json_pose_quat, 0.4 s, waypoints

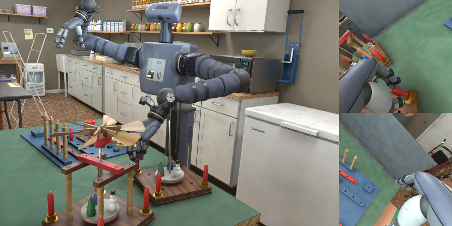R 461 -228 412, 0 0 -100, 100 0 0, 96, tips 15 -12 123, 21 106 124, 4 106 125, -13 107 122, -28 104 102. L 604 391 80, 3 -2 -100, -100 5 -3, 12, tips 15 -30 124, 24 -56 126, 7 -58 125, -10 -43 58, -22 -42 51. Base. Camera 1236 1057 466, -74 -63 -24, -66 75 5
{"right": {"position": [0.461, -0.228, 0.412], "rotation": [0.001, -0.707, -0.707, 0.000], "gripper": 0.096, "thumb": [0.015, -0.012, 0.123], "index": [0.021, 0.106, 0.124], "middle": [0.004, 0.106, 0.125], "ring": [-0.013, 0.107, 0.122], "little": [-0.028, 0.104, 0.102]}, "left": {"position": [0.604, 0.391, 0.080], "rotation": [0.004, -0.688, 0.725, -0.018], "gripper": 0.012, "thumb": [0.015, -0.030, 0.124], "index": [0.024, -0.056, 0.126], "middle": [0.007, -0.058, 0.125], "ring": [-0.010, -0.043, 0.058], "little": [-0.022, -0.042, 0.051]}, "base": [0.000, 0.000, 0.000]}

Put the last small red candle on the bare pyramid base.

{"left": {"gripper": 0.026, "thumb": [0.015, -0.026, 0.124], "index": [0.024, -0.067, 0.125], "middle": [0.007, -0.067, 0.125], "ring": [-0.010, -0.041, 0.061], "little": [-0.021, -0.039, 0.056]}}
